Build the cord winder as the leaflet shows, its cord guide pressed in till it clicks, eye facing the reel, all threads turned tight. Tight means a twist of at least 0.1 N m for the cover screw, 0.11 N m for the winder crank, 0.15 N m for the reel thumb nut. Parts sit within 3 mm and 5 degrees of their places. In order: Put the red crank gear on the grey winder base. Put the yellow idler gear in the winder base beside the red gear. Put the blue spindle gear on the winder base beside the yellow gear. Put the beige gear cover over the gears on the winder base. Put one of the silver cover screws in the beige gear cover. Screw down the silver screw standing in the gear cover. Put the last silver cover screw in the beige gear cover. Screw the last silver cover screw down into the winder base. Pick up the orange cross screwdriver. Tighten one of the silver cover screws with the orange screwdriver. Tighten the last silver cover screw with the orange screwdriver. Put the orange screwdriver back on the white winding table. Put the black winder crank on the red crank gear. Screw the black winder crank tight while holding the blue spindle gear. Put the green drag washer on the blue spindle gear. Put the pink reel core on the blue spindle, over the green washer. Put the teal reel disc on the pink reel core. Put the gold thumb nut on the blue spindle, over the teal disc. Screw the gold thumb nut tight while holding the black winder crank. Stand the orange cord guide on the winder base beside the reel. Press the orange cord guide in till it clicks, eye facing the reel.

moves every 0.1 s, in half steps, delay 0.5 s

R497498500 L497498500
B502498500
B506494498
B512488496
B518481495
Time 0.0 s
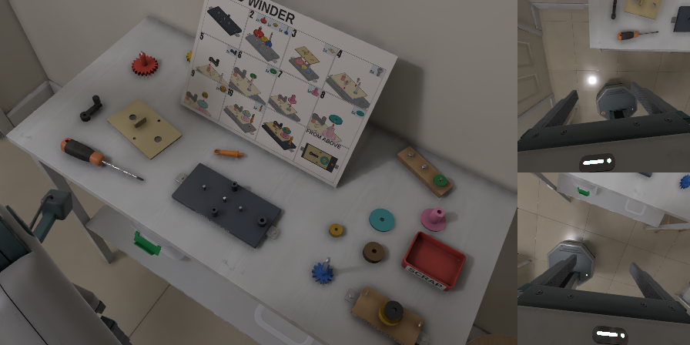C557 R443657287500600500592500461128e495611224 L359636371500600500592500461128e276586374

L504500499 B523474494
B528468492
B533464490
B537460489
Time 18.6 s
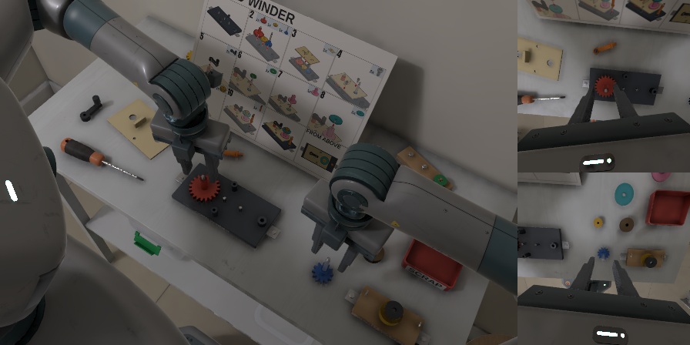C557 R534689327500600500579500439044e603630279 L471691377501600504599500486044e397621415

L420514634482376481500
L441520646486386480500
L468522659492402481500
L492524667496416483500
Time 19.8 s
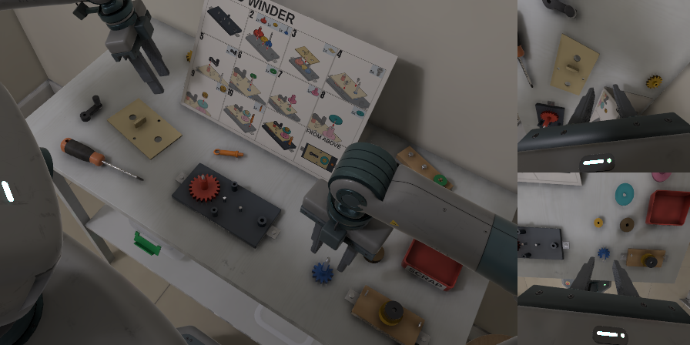C557 R534689327500600500579500439044e603630279 L449696439531595497504502600044e354622403

L531514544
L518506519503500500500
hold
L504498499
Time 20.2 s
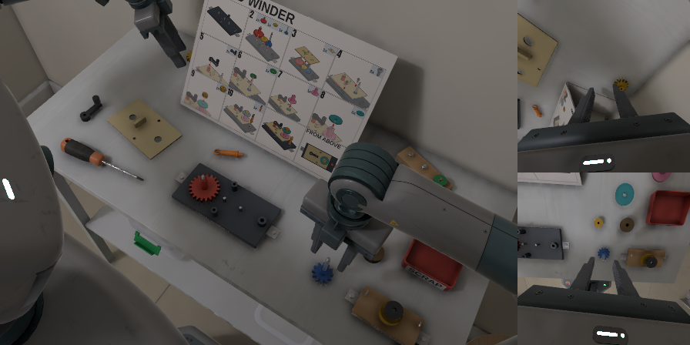C557 R534689327500600500579500439044e603630279 L458700463534594502489502599044e370626410

hold
hold
hold
hold
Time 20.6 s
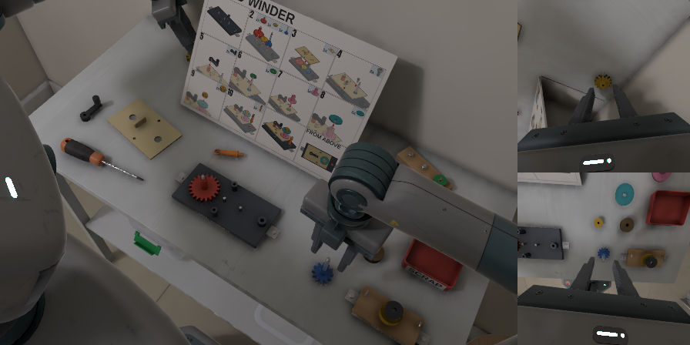C557 R534689327500600500579500439044e603630279 L463702471534594504487501599044e377627411

L502496496
hold
L502496496
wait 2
L499510496
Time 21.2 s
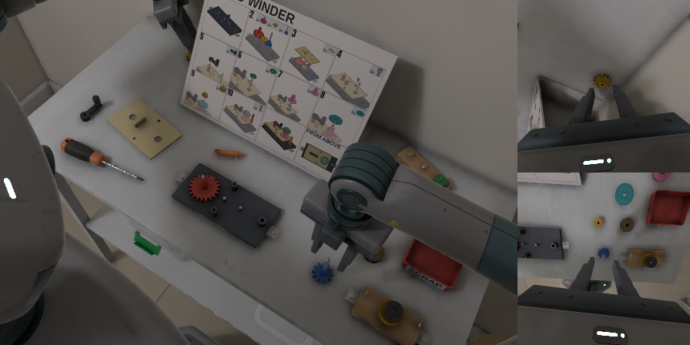C557 R534689327500600500579500439044e603630279 L463702471534594504487500599044e377627411

L498520494
L498528494
L498526497
hold
hold
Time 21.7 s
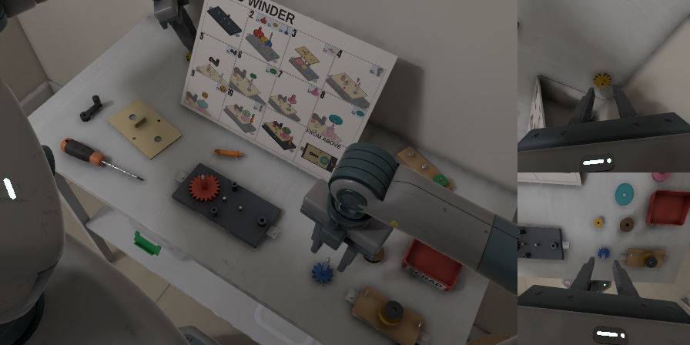C557 R534689327500600500579500439044e603630279 L463702471534594504487500599044e377627411

L500500497
L500498497500500500460
L500498497500500500460
L500498497500500500460
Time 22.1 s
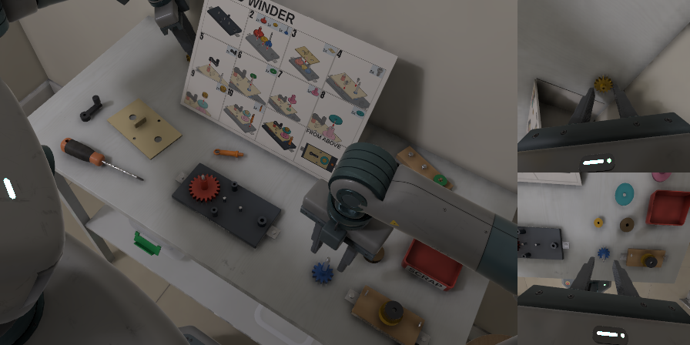C557 R534689327500600500579500439044e603630279 L463707471534594504487500599044e377629411

L500498497500500500485
hold
hold
hold
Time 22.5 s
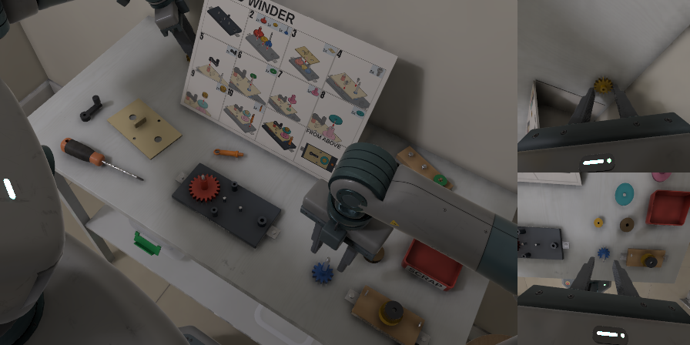C557 R534689327500600500579500439044e603630279 L463707471534594504487500599015e377630411

hold
L494482487500502500500
L487466470500504500500
L467456433502510499500
L450458391500518500500
L438462360500526500500
L437464341498532501500
L445464331497538500500e399474456
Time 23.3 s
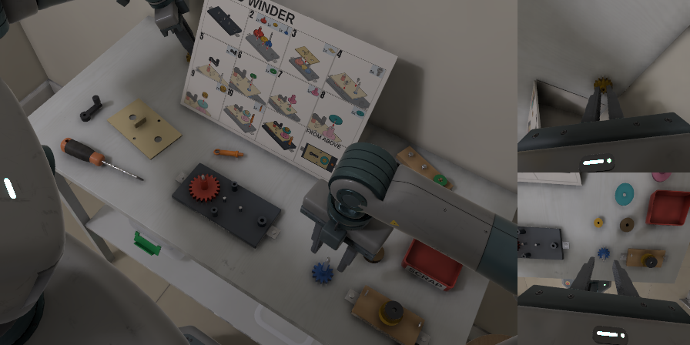C557 R534689327500600500579500439044e603630279 L462706469534594504488500599015e376629411

L454462327497542500500e416472461
L471460323497550500500
L487456321498560501500
L511454321498572501500
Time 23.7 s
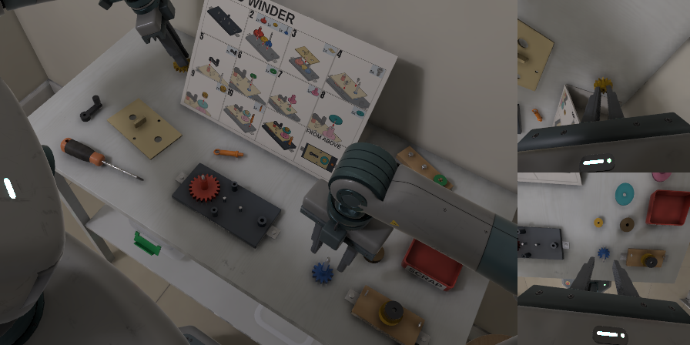C557 R534689327500600500579500439044e603630279 L453699448534594500502499600015e359625405

L533452328498582501500
L562454337498592501500
L583456347498600501500e615500559
L603462357498606501500
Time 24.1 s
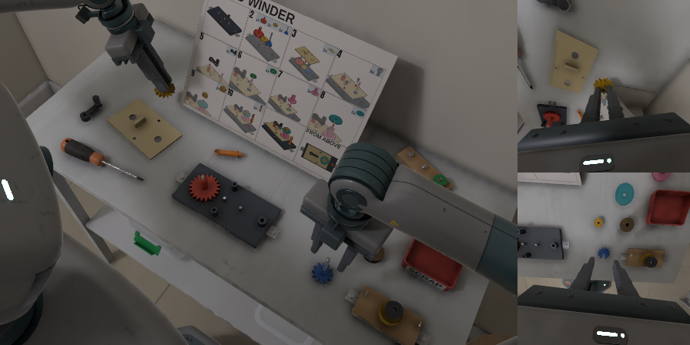C557 R534689327500600500579500439044e603630279 L449693424534594493524499597015e347621400

L612472368498608501500
L617486371498610501500
L615506375498608501500
L599534379499602498500
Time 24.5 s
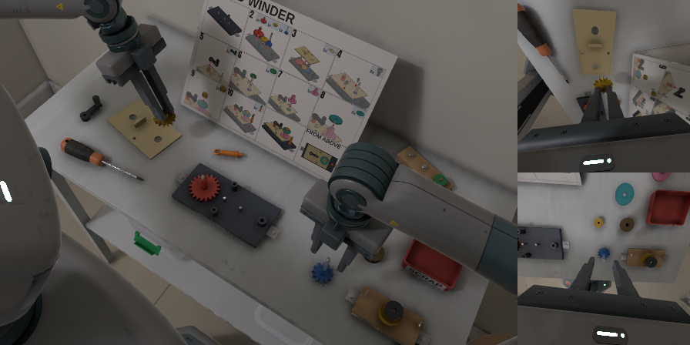C557 R534689327500600500579500439044e603630279 L456687399526594479565499576015e354621404

L578560389499590498500e679544504
R499498498 L551572416500564497500
L527570444500538497500
L512550472
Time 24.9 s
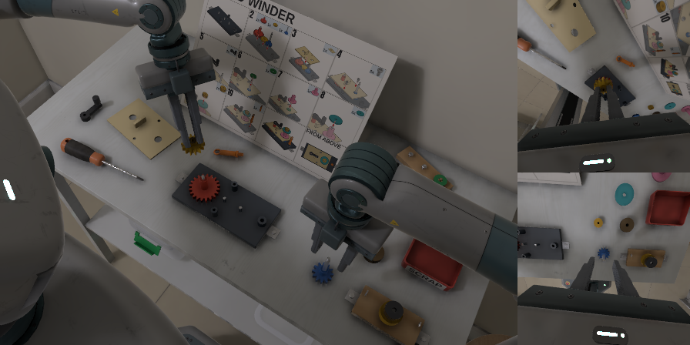C557 R534689327500600500579500439044e603630279 L474684379509594467596500527015e385623414

hold
L499510496500502500500
hold
hold
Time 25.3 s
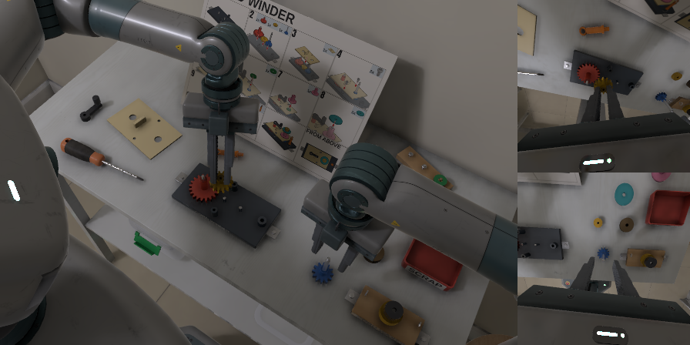C557 R534689327500600500579500439044e603630279 L485694364495594466599500486015e407630414

L499498498
hold
hold
hold
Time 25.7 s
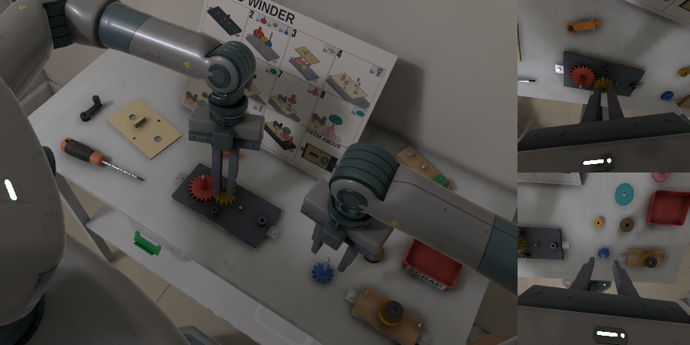C557 R534689327500600500579500439044e603630279 L485698363495594466599500484015e409632414

hold
L497498500
L496498501
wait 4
L499506498
L497514500
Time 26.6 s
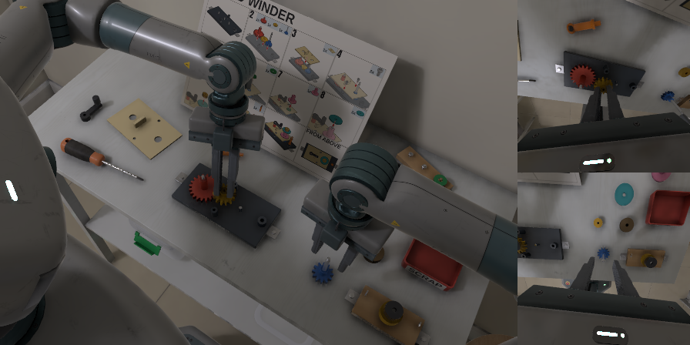C557 R534689327500600500579500439044e603630279 L485698363494594466599500484015e409632414

L497520500
L497520500
L499520498
L499520498
L499522498
L499520498
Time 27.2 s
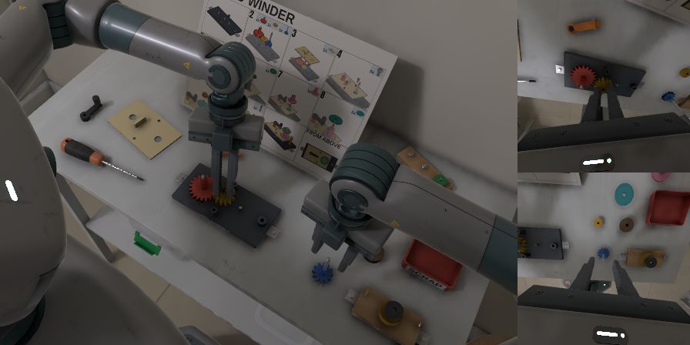C557 R534689327500600500579500439044e603630279 L485699363494594466599500483015e409633413

hold
hold
L498502501
hold
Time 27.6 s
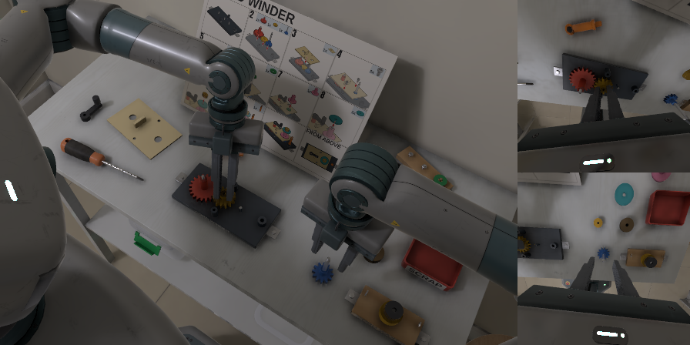C557 R534689327500600500579500439044e603630279 L485702363494594466599500484015e408635413

hold
R497514500 L498502501502502499511
R497532500
R497554500
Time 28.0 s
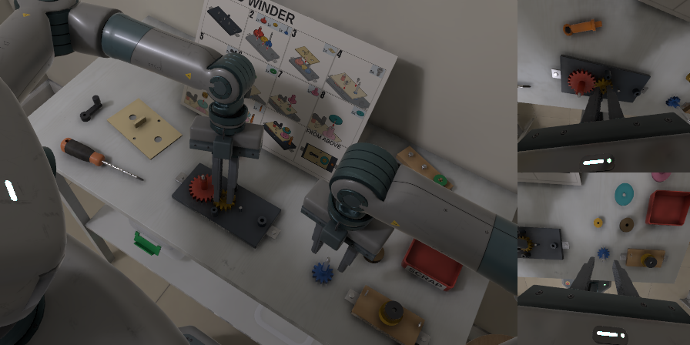C557 R534689327500600500579500439044e603630279 L485704363494594466599500484015e408636413

R499568498e493536490 L499494498500500500505
R498574497 L497474500502500499500
R498572497500500500500 L493446505502502499505
R499560498 L479412519506510498500
R499544498 L460388538509516499500
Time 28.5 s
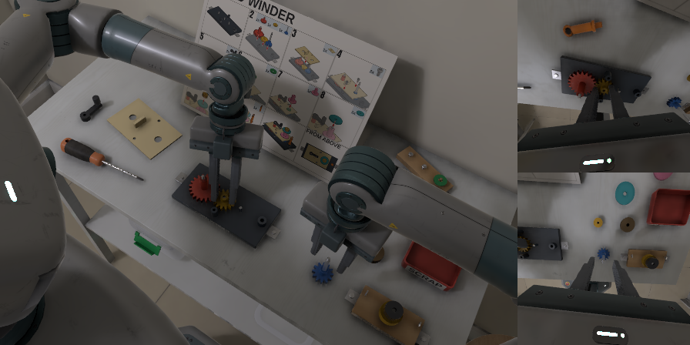C557 R534693327500600500579500439044e603633279 L485705364494594466599500483026e408636413

R499526498 L433390564515526497500
L408410589518532495500e411426509
L389446607520536493500e385444500
R497500500500500500460 L380478618520536493500e371462490
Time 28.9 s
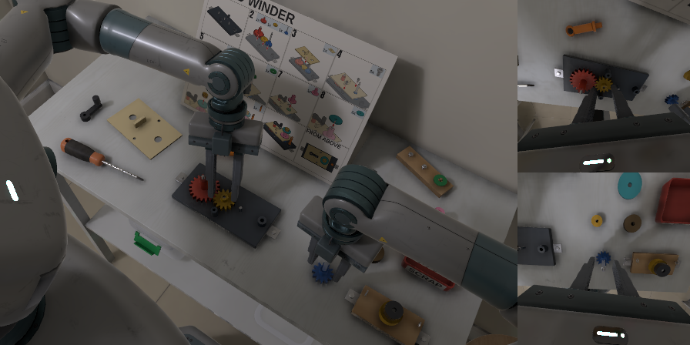C557 R534704327500600500579500439044e602639277 L484698364494594467598500482036e408632414

R499498498500500500460 L378508622520536493500e360480481
R499498498500500500468 L378530622519536492500
L381546620520536491500
L385560615519536489500
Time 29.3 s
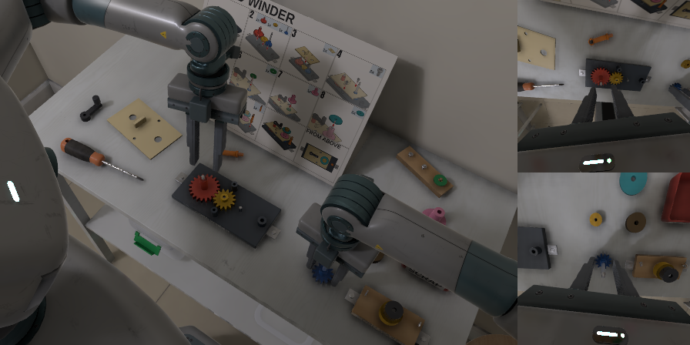C557 R534708327500600500579500439044e602641276 L472683377493597477594499467036e395620415

L392572610519534489500
L402580601518532490500
L424578576514526492500
L448566551511518495500
